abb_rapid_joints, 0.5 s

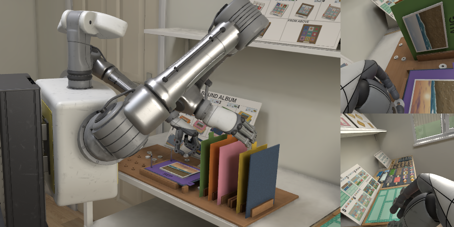R joints 129 32 -108 119 -103 97 24, 544 -78 284, 76 8 -65, 15 -99 5, 12, tips 16 36 134, 25 65 135, 6 65 135, -12 66 131. L joints 72 91 -96 127 71 -23 30, 548 328 83, -7 -12 -99, -83 55 -1, 4, tips 17 -36 123, 18 -65 124, 7 -49 69, -11 -47 60. Torso joints 669. Base. Camera -233 -1168 697, 41 87 -26, 91 -42 3
T_ROB_R: MoveAbsJ [128.6,32.3,-108.4,119.3,-102.5,97.1,23.5], vmax, fine, tool0;
T_ROB_R: g_MoveTo 12.4;
T_ROB_R: Set_thumb [16.2,36.2,134.1];
T_ROB_R: Set_index [24.5,64.9,134.9];
T_ROB_R: Set_middle [5.9,64.9,134.8];
T_ROB_R: Set_ring [-11.7,65.7,131.4];
T_ROB_L: MoveAbsJ [72.4,91.4,-96.1,126.8,70.6,-23.3,29.8], vmax, fine, tool0;
T_ROB_L: g_MoveTo 4.4;
T_ROB_L: Set_thumb [17.3,-36.4,122.6];
T_ROB_L: Set_index [18.4,-65.3,124.1];
T_ROB_L: Set_middle [6.9,-48.7,68.6];
T_ROB_L: Set_ring [-11.1,-46.6,60.2];
Set_torso [669.4];
Set_base [0.0,0.0,0.0];

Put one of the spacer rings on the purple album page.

T_ROB_R: MoveAbsJ [128.6,32.3,-108.4,119.2,-102.6,97.1,23.5], vmax, fine, tool0;
T_ROB_R: g_MoveTo 12.9;
T_ROB_R: Set_thumb [16.3,36.1,134.2];
T_ROB_R: Set_ring [-11.6,65.2,131.5];
T_ROB_L: MoveAbsJ [72.5,107.3,-97.0,137.1,95.7,-22.8,3.0], vmax, fine, tool0;
T_ROB_L: g_MoveTo 0.0;
T_ROB_L: Set_thumb [17.3,-42.0,120.9];
T_ROB_L: Set_index [18.8,-60.2,121.6];
T_ROB_L: Set_middle [6.9,-48.7,68.5];
T_ROB_L: Set_ring [-11.0,-46.6,60.1];
Set_base [-0.1,0.0,0.0];
